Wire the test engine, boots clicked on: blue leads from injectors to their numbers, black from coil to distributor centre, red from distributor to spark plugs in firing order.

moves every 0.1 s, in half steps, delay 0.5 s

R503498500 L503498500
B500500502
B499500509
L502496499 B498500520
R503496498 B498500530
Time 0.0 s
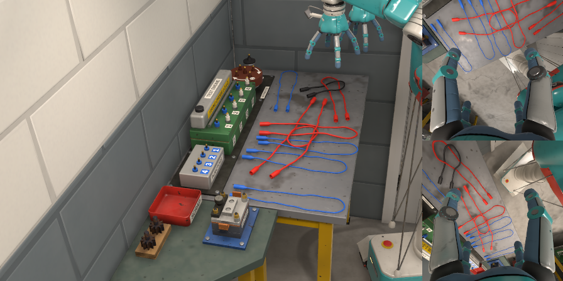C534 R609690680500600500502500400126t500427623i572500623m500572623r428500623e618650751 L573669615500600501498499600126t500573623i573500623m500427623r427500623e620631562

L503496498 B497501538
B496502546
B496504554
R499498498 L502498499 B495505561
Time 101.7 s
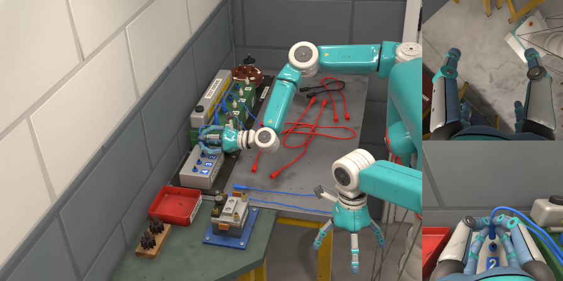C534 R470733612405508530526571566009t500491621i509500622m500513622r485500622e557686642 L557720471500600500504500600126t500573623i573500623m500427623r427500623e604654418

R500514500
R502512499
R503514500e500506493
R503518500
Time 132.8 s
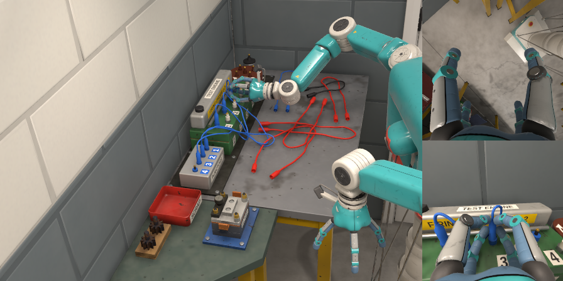C534 R497728683408505538530571563021t500484622i514500622m500518623r482500623e601690696 L557720471500600500504500600126t500573623i573500623m500427623r427500623e604654418

R577482499469502486500
R567494519457504480500
R553506533449508476500
R540514540444512472500
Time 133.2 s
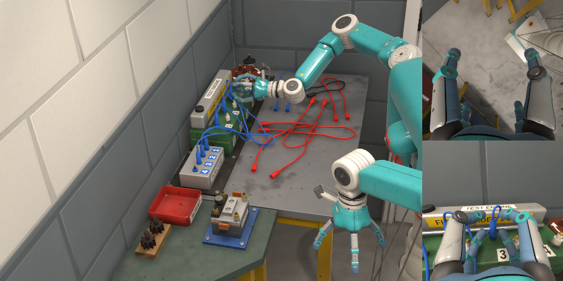C534 R503725681408505538530571563036t500475623i525500623m500525623r473500623e604688697 L557720471500600500504500600126t500573623i573500623m500427623r427500623e604654418

R533518540443516471500
R529518541444520470500
R527518539446524468500
R523520537447528467500
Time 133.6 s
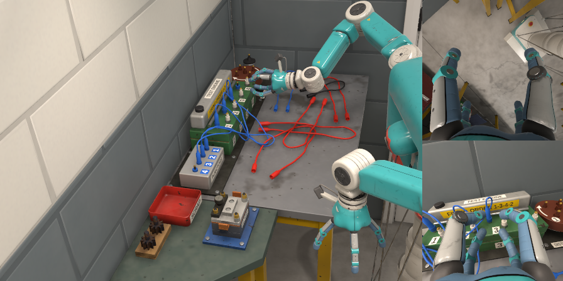C534 R519723680410521538538579548036t500475623i525500623m500525623r475500623e617677701 L557720471500600500504500600126t500573623i573500623m500427623r427500623e604654418

R522520536449530466500
R521524537452534466500
R519528535455536464500
R520532533457538463500
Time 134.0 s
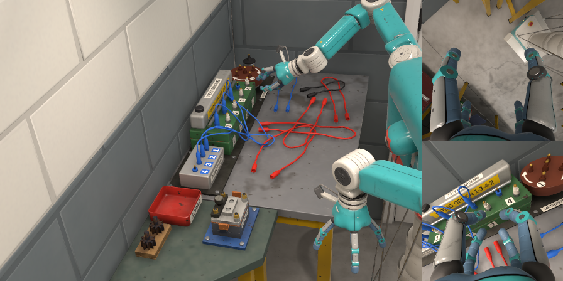C534 R527727689422554531559581507036t500475623i525500623m500525623r475500623e628668700 L557720471500600500504500600126t500573623i573500623m500427623r427500623e604654418

R519534531461538462500
R519540531465538461500
R515544529470538460500
R513550523477536463500e438528492
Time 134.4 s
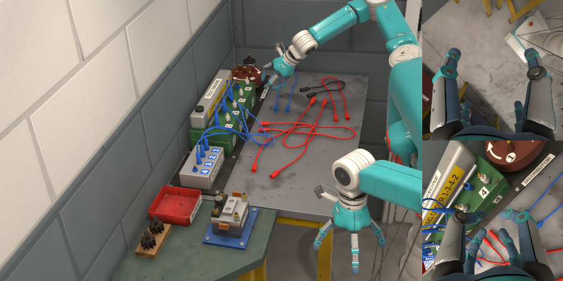C534 R532733697444580521573559465036t500475623i525500623m500525623r475500623e629666700 L557720471500600500504500600126t500573623i573500623m500427623r427500623e604654418

R509552518481530469500e444528490
R506540511490520480500e460528493
R504530505496510488500
R501514502498504494500
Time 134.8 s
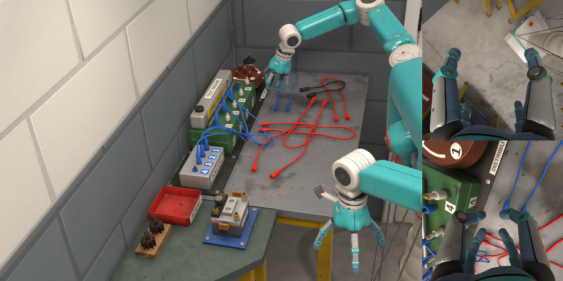C534 R536741704473596505569523432036t500475623i525500623m500525623r475500623e621671700 L557720471500600500504500600126t500573623i573500623m500427623r427500623e604654418

hold
hold
hold
R503512500
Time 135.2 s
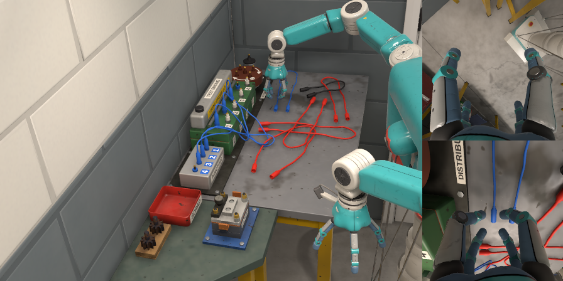C534 R539752708496600494555497417036t500475623i525500623m500525623r475500623e609677699 L557720471500600500504499600126t500573623i573500623m500427623r427500623e604654418

R503528500
R501536502
R500532500
R502522499
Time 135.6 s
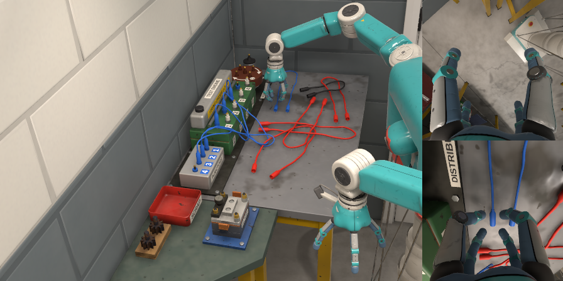C534 R539754708499600493553495416036t500475623i525500623m500525623r475500623e607679698 L557720471500600500504500600126t500573623i573500623m500427623r427500623e604654418

R503512500
hold
hold
R500502500
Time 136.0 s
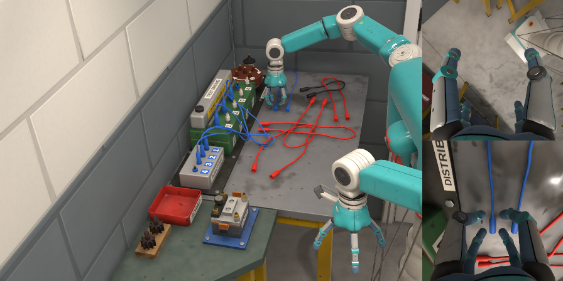C534 R539760708498600493553495416036t500475623i525500623m500525623r475500623e606681698 L557720471500600500504500600126t500573623i573500623m500427623r427500623e604654418

hold
Rt500504500i496500500m500496500r505500500
Ri495500500m500495500
R502502499t500505500r506500500
Rt500504500i495500500m500495500r506500500
Rt500504500i495500500m500495500r506500500
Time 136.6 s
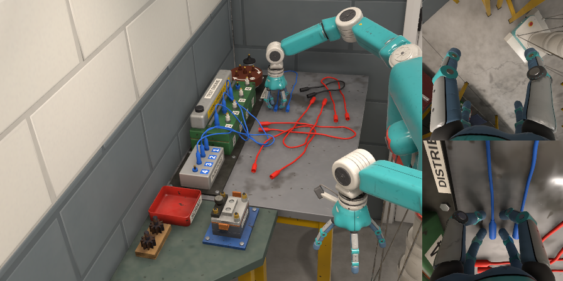C534 R539763708498600494553495416035t500476623i524500623m500525623r475500623e606683698 L557720471500600500504499600126t500573623i573500623m500427623r427500623e604654418

Rt500504500m500495500r506500500
Rt500504500i495500500m500499500r501500499
Rt500504500i496500500
R502502499500500500500t500504500i495500500r500500499
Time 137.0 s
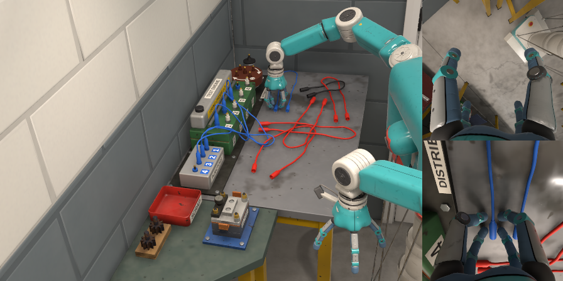C534 R539763708498600494553496416027t500480623i520500623m500521623r480500623e606683698 L557720471500600500504500600126t500573623i573500623m500427623r427500623e604654418

Rt500504500i496500500
Rt500504501i500500501
Rt500504498i493500497m500491497r508500497
R502502499t500512492i481500488m500478489r521500489
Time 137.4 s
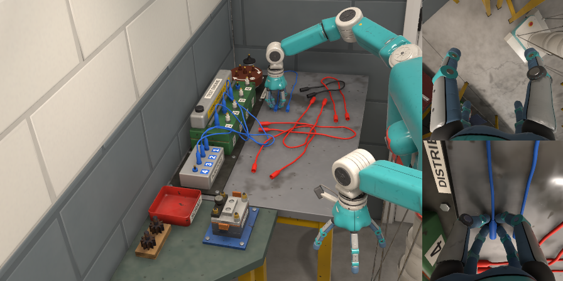C534 R539763708498600494553495416019t500485623i515500623m500518624r483500624e606683698 L557720471500600500504500600126t500573623i573500623m500427623r427500623e604654418

Rt500520486i470500479m500468480r531500480
Rt500521486i470500477m500468478r531500478
Ri471500478r530500479
Rt500519487m500470479
